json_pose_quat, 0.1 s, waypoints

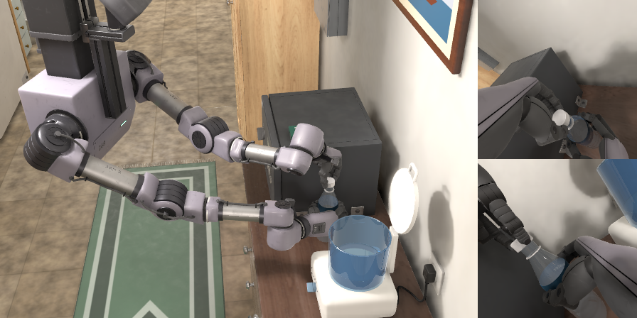R 690 151 122, -7 97 -23, 100 7 0, 48, tips 16 13 125, 23 75 125, 5 77 125, -14 78 121, -34 75 109. L 689 146 219, 0 0 -100, -30 -95 0, 24, tips 15 -24 124, 22 -64 126, 5 -63 125, -12 -43 56, -28 -40 51. Base. Camera 961 -1220 1263, -31 76 -57, 94 34 -5
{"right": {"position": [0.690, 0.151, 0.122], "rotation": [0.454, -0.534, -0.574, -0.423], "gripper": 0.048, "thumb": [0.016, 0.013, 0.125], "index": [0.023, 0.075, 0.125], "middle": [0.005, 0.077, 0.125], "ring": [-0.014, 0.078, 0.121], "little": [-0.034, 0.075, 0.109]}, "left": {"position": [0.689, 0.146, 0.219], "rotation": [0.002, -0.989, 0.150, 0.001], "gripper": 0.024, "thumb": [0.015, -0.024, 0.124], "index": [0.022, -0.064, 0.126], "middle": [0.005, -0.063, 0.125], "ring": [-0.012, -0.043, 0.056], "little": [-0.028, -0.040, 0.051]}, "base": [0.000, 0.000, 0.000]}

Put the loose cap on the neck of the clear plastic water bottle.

{"right": {"position": [0.690, 0.150, 0.122], "rotation": [0.452, -0.536, -0.575, -0.422], "gripper": 0.034, "thumb": [0.018, 0.058, 0.110], "index": [0.021, 0.051, 0.119], "middle": [0.005, 0.063, 0.121], "ring": [-0.013, 0.073, 0.120], "little": [-0.034, 0.072, 0.109]}, "left": {"position": [0.688, 0.146, 0.210], "rotation": [0.003, -0.989, 0.149, -0.001], "gripper": 0.009, "thumb": [0.018, -0.045, 0.119], "index": [0.021, -0.053, 0.123], "middle": [0.005, -0.056, 0.122], "ring": [-0.012, -0.042, 0.056], "little": [-0.027, -0.039, 0.051]}, "base": [0.000, 0.001, 0.000]}
